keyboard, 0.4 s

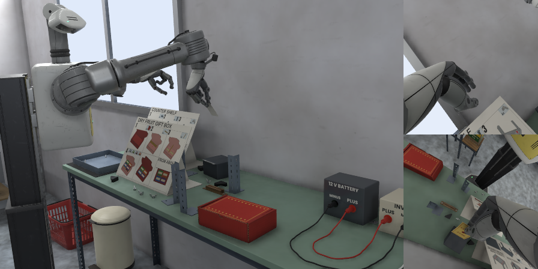R 9 258 1769, 44 85 30, -70 53 -47, 0, tips 18 44 134, 18 55 135, 7 49 68, -12 46 60. L -175 220 2044, 60 77 21, -72 64 -26, 24, tips 15 -31 135, 25 -71 135, 7 -71 135, -11 -43 71. Base. Camera 613, -1 22 98, 100 5 0

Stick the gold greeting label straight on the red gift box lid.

R> d7 s94 q2
